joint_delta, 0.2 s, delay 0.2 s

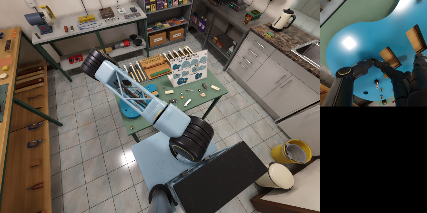R joints -27 75 -29 87 51 35 105, 742 68 69, -5 -4 -100, -69 -72 7, 1, tips 0 -14 175, 30 114 166, 0 10 177, -30 105 171. Torso joints 824. Camera -2 171 1118, 43 -23 -87, -48 -88 0

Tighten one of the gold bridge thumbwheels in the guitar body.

R477522450494585555818499t500501499i500500500m500499500r500500500
